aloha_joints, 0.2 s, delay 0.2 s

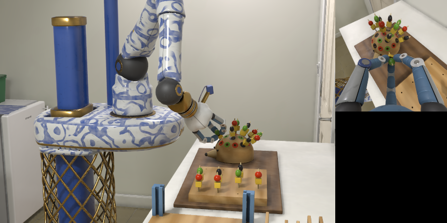R joints 42 37 -19 122 61 72 -40, 373 -156 123, 44 66 -60, 51 -74 -43, 11, tips 0 -13 146, 13 7 146, -11 6 146. Torso joints 571. Base. Camera 558 -1656 503, -22 96 -20, 98 22 -1
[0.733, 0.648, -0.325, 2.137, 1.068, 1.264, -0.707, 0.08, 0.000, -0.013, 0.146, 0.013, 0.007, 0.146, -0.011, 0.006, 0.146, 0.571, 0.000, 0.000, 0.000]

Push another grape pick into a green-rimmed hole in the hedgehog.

[0.725, 0.685, -0.295, 2.152, 1.103, 1.250, -0.733, 0.00, 0.000, -0.009, 0.144, 0.008, 0.004, 0.144, -0.010, 0.005, 0.146, 0.571, 0.000, 0.000, 0.000]
